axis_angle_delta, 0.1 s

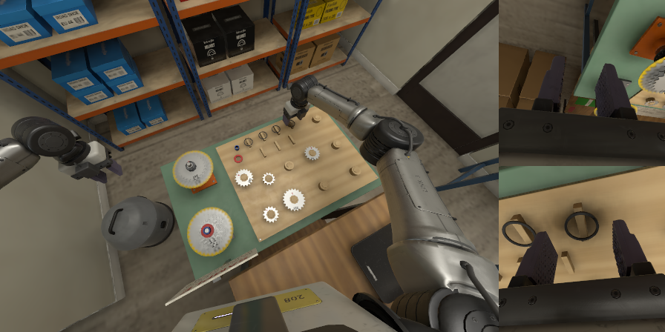R 650 -299 50, 0 0 -100, 25 -97 0, 63. L 459 379 202, -16 -6 -98, 34 -94 0, 37. Base. Camera 215 -11 687, 35 -7 -93, -19 -98 0

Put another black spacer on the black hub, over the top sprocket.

right position: -0.1 0.0 -0.7; rotation: -0.86 -0.48 -0.17 0.1
left position: 0.0 0.0 0.0
